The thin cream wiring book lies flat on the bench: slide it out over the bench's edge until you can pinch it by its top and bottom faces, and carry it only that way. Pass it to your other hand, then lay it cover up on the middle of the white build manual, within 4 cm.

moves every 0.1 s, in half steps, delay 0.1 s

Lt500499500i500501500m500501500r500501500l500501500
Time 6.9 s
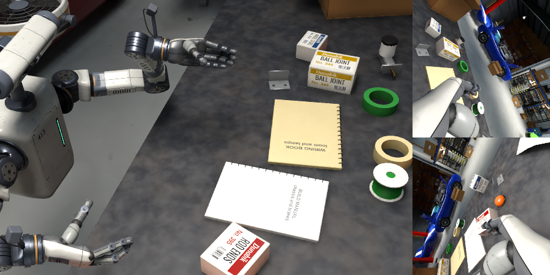C543 R444716419561497579573542445096t515488623i521606624m504606625r487607622l472604602e357760413 L504686528574498433435473429096t515512623i521394624m504394625r487393622l472396602e454737579

L504504499504500499500t500489501i500512501m500512500r500512500l500509505
L507508497508500500500t500488501i500514501r500512500l500508504
L517518493516500501500t500486501i500513500m500512500r500512500
L528528489526498499500t500487500i500512500m500512500r500512500l501511503
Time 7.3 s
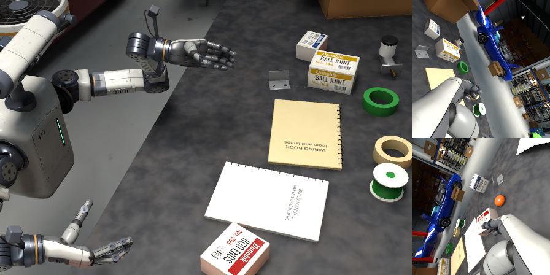C543 R444716419561497579573542445096t515488623i521606624m504606625r487607622l472604602e357760413 L505688528574501433435476428080t515501624i521407625m504405625r487404622l472404607e454737579

L536536487532498498500t500488500i500512500m500512500r500512500l500513502
L538538487536500499500t500488500i500510500m500512500r500512500l500511501
L536538487536500499500t500496500i500505500m500505500r500505500
L538540485536500497500t500497500i500503500m500505500r500505500
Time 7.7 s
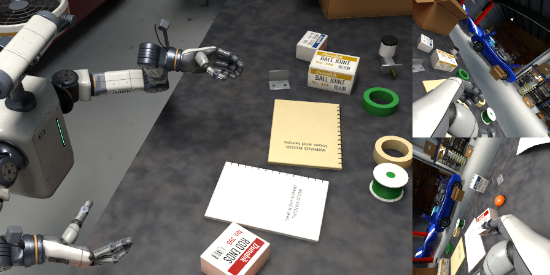C543 R444716419561497579573542445096t515488623i521606624m504606625r487607622l472604602e357760413 L513696525575517436435495424052t515486625i521421625m504419625r488419622l473420610e454738581

L537540483536500497500t500501500i500501500m500501500
L538540485536502499500t500492499i500505499m500503499e499500504
L536540485536504497500t500499500i500501500m500501500e499498504
L538542485536504497500t500491499i500504500m500503500
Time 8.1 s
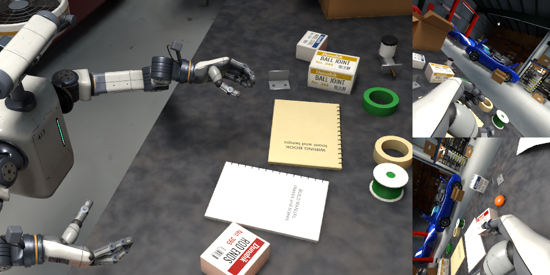C543 R444716419561497579573542445096t515488623i521606624m504606625r487607622l472604602e357760413 L521705522574533442435517426044t515483624i521425625m504422625r488422622l473420609e454738581

L538544485536504497500t500502500i500498500m500500501
L537542483536504497500i500498500
L537542483536504497500m500499500
L538542485534506498500
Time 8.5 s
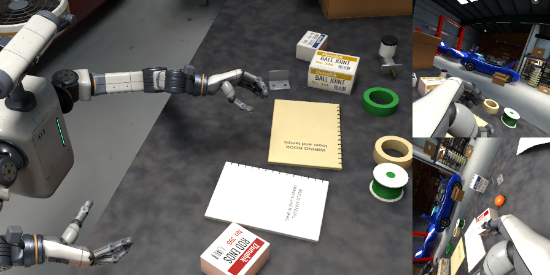C543 R444716419561497579573542445096t515488623i521606624m504606625r487607622l472604602e357760413 L529716519573546451433538436045t515483624i521423625m504423626r488422622l473420609e454739580

L536542485534508498500
L536544485536508497500e501496496
L536544485536508497500
L536542485534510498500
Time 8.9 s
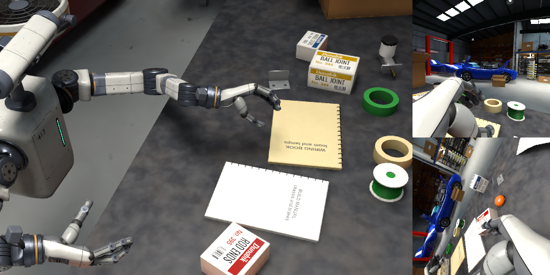C543 R444716419561497579573542445096t515488623i521606624m504606625r487607622l472604602e357760413 L537726516572557460431555453046t515484624i521423625m504423625r488422622l473420609e454739578

L535544483534510498500
L535544483534510498500
L536544485532512498500
L534544485532514498500
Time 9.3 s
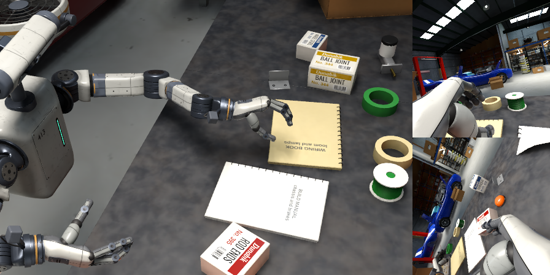C543 R444716419561497579573542445096t515488623i521606624m504606625r487607622l472604602e357760413 L545736512570565471429565475046t515484624i521423625m504423625r488422622l473420609e455739575

L534546485534514498500
L534544483534514498500
L532542486530512498500
L528538489526512499500
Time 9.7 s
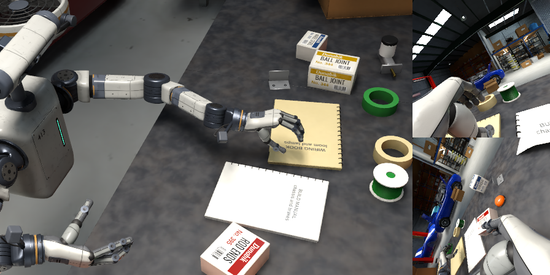C543 R444716419561497579573542445096t515488623i521606624m504606625r487607622l472604602e357760413 L553746509568570481428570500046t515484624i521423625m504423625r488422622l473420609e456739569

L520528490520510498500
L513516493512506498500
L507508497506502499500
hold
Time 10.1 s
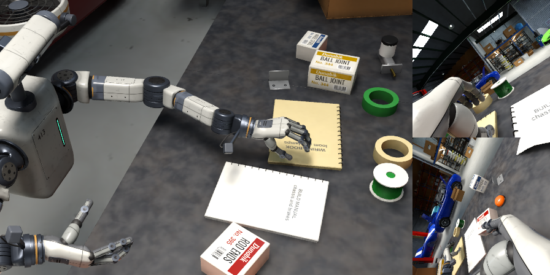C543 R444716419561497579573542445096t515488623i521606624m504606625r487607622l472604602e357760413 L557751508568572486430570514046t515484624i521423625m504423625r488422622l473420609e456738564

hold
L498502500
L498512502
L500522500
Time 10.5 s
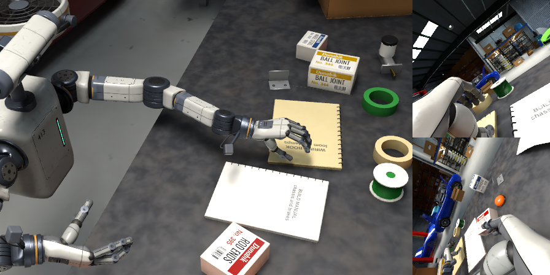C543 R444716419561497579573542445096t515488623i521606624m504606625r487607622l472604602e357760413 L557752508568572486430570514046t515484624i521423625m504423625r488422622l473420609e456738563

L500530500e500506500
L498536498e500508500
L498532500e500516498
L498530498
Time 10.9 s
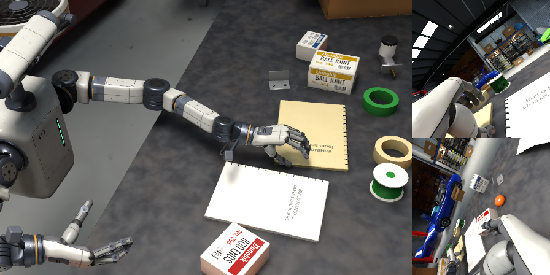C543 R444716419561497579573542445096t515488623i521606624m504606625r487607622l472604602e357760413 L557759508568572486430570514046t515484624i521423625m504423625r488422622l473420609e456740563

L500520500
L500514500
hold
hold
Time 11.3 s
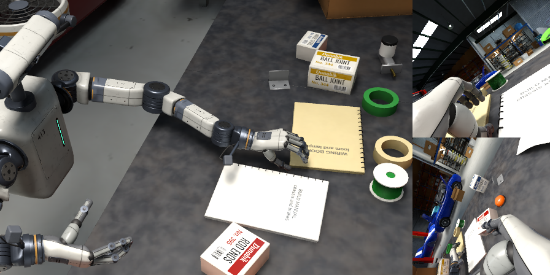C543 R444716419561497579573542445096t515488623i521606624m504606625r487607622l472604602e357760413 L557762508568572486430570514044t515481624i521423625m504423625r488422622l473420609e455743563

Lt500504501
hold
L502504500t500505501
L510500498500498498500t500506501
L518494497499494496500t500506501
L528496495500492492500t499506501
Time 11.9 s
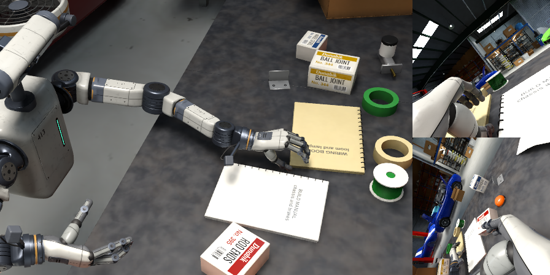C543 R444716419561497579573542445096t515488623i521606624m504606625r487607622l472604602e357760413 L558761507569571487430570513045t515482624i521423625m504423625r488422622l473420609e455743562

L533498494500490488500
L529502494498490490500
L518506497499494494500t500502500
L509506504
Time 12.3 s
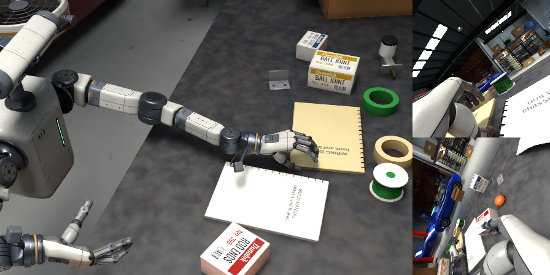C543 R444716419561497579573542445096t515488623i521606624m504606625r487607622l472604602e357760413 L564760506574566491434575508047t514485625i521423625m504423625r488422622l473420609e454742549

L502504512t500503499
L493504518
L484502521
L478502524
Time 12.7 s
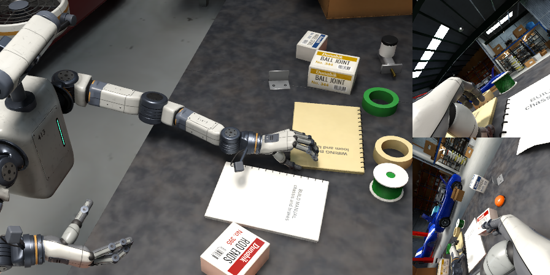C543 R444716419561497579573542445096t515488623i521606624m504606625r487607622l472604602e357760413 L563761509575566491435575508046t516483624i521423625m504423625r488422622l473420609e454743550

L476502525
L479502520
L485502515t498503500
L491502508500500500500
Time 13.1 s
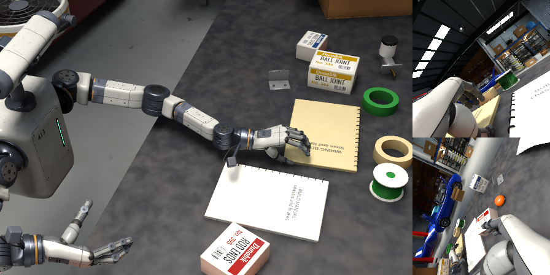C543 R444716419561497579573542445096t515488623i521606624m504606625r487607622l472604602e357760413 L559761513575566491435575508047t516484624i521423625m504423625r488422622l473420609e455746563

Lt498503501
hold
hold
L496500511
L488500521t498503500
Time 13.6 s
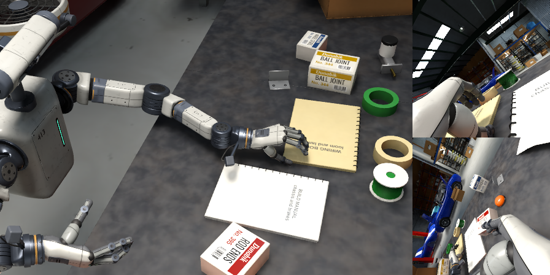C543 R444716419561497579573542445096t515488623i521606624m504606625r487607622l472604602e357760413 L558761514575566491435575507046t516483625i521423625m504423625r488422622l473420609e455746565

L484502525
L484500521t497503500
L490488510
L496474501
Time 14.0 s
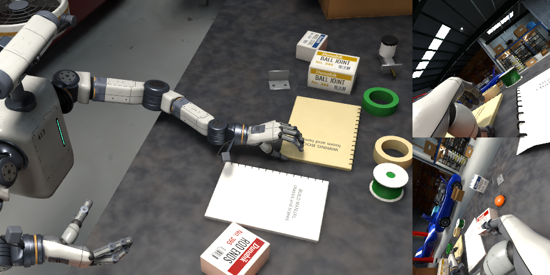C543 R444716419561497579573542445096t515488623i521606624m504606625r487607622l472604602e357760413 L555761518575566491435575508046t515484625i521423625m504423625r488422622l473420609e454747572

L498460502e504474509
L498460513t500502499i500497500m500497500r500497500l500497500
L499474525492496501500t502501500
L500492533485494505500t502503500i500494500m500494500r500494500l500495500
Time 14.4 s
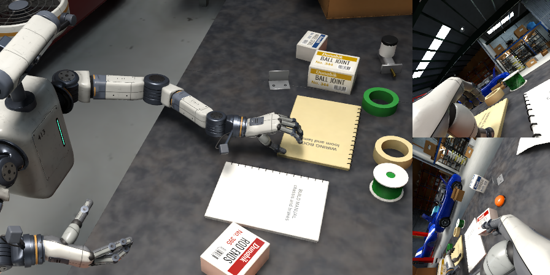C543 R444716419561497579573542445096t515488623i521606624m504606625r487607622l472604602e357760413 L554754520575566491435575508050t513487625i521422625m504422625r488422622l473419610e454743575

L500502545479492506500m500496500
L501502559471488508500t501505500i500494500m500495500r500494500l500495500
L502500565469488510500m500496500l500498500
L502496565469488510500t500505500i500495500m500495500r500495500l500496499
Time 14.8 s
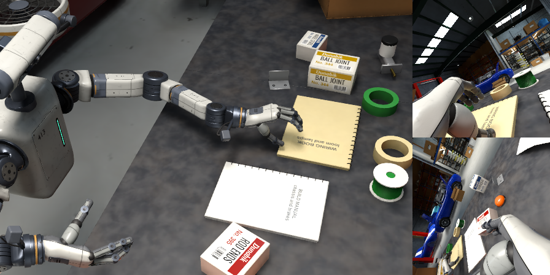C543 R444716419561497579573542445096t515488623i521606624m504606625r487607622l472604602e357760413 L554753529573567486431572491059t515490625i521416625m504416625r487415622l472413610e453745581

L504496564469488510500t500504500i500496500m500496500r500496500l500496499e490496532
L506498564467486510500t500505500i500495500m500495500r500495500l500495498e491494528
L508500564467486510500t500505500i500496500m500495500r500496500l500496499e490498524
L510504561469488510500t500506500i500495500m500494500r500495500l500495498e492500520
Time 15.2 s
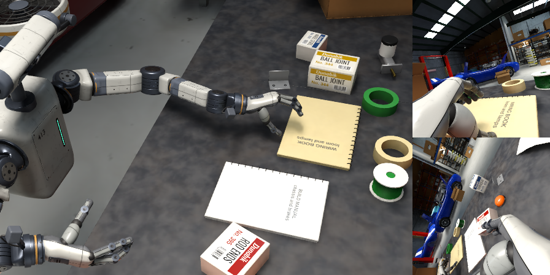C543 R444716419561497579573542445096t515488623i521606624m504606625r487607622l472604602e357760413 L555752543569568476428562468071t515496625i521410625m504410625r487410622l472408608e450744588

L514504561469488510500t500505500i500496500r500495500e493498516
L515506560469486510500t500506500i500494500m500495500r500494500l500495498e496496511
L517510560469486510500m500496500
L519510559469488508500t500505500i500495500m500494500r500494500l500495498
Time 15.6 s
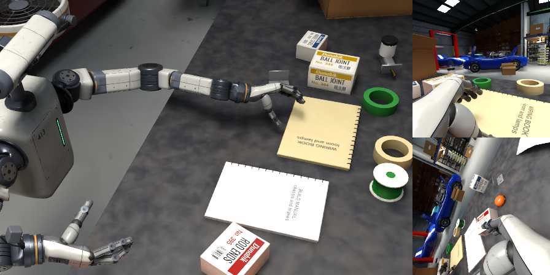C543 R444716419561497579573542445096t515488623i521606624m504606625r487607622l472604602e357760413 L557753556567567467428546448084t515503625i521404625m504404626r487403622l472403606e448744592

L521508559469488508500t500504500i500496500
L523506559469486510500t500505499i500495500m500494500r500494500l500495498
L525504556469486510500
L525502554469488510500t500504499i500497499m500496500r500497500l500498499
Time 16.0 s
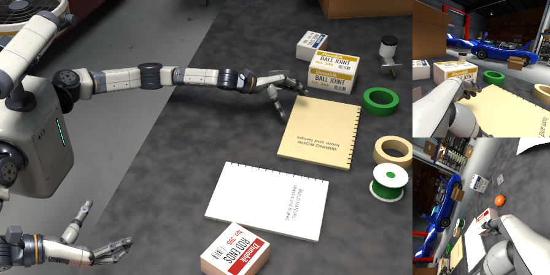C543 R444716419561497579573542445096t515488623i521606624m504606625r487607622l472604602e357760413 L562755569566562458432526432096t515509624i521397625m504398626r487396622l472398603e449743592

L524504550473490509500
L520502539479490506500
L513502526486492503500
L507500517492496501500
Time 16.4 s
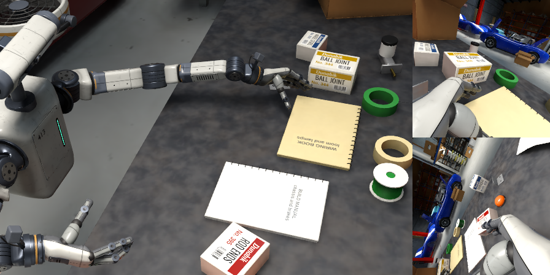C543 R444716419561497579573542445096t515488623i521606624m504606625r487607622l472604602e357760413 L567755579566557451436507423096t515512623i521395624m504394626r487393622l472396602e452739586

L504500509496498503500
hold
hold
hold
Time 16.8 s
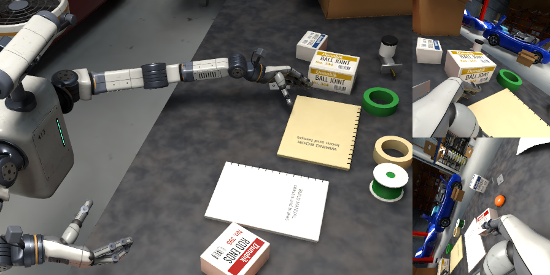C543 R444716419561497579573542445096t515488623i521606624m504606625r487607622l472604602e357760413 L568755581566556450437503422096t515512623i521395624m504394626r487393622l472396602e453737583

L502510500
L502520500
L502528500
L504528501
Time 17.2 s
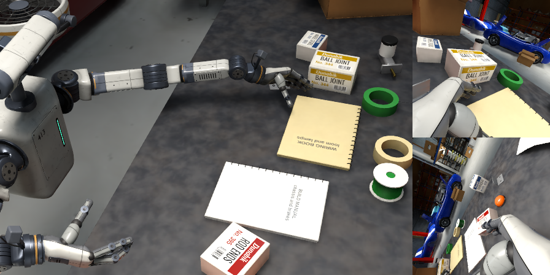C543 R444716419561497579573542445096t515488623i521606624m504606625r487607622l472604602e357760413 L568757581566556450438503422096t515512623i521395624m504394626r487393622l472396602e453737582

L504522501
L502512500
L500504500
hold
